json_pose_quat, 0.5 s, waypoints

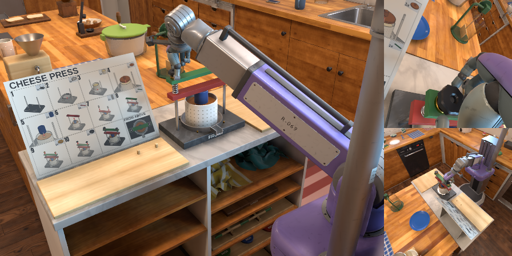R 634 193 228, -1 0 -100, 93 -37 -1, 21, tips 16 19 106, 16 78 105, 7 33 77, -8 29 70, -17 31 59. Camera -383 698 698, 76 -42 -50, -50 -87 -3
{"arm": {"position": [0.634, 0.193, 0.228], "rotation": [0.002, -0.827, -0.562, 0.007], "gripper": 0.021, "thumb": [0.016, 0.019, 0.106], "index": [0.016, 0.078, 0.105], "middle": [0.007, 0.033, 0.077], "ring": [-0.008, 0.029, 0.070], "little": [-0.017, 0.031, 0.059]}}

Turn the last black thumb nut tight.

{"arm": {"position": [0.635, 0.193, 0.229], "rotation": [0.003, -0.337, -0.942, 0.004], "gripper": 0.019, "thumb": [0.017, 0.022, 0.104], "index": [0.016, 0.074, 0.105], "middle": [0.007, 0.036, 0.086], "ring": [-0.008, 0.032, 0.078], "little": [-0.018, 0.033, 0.071]}}
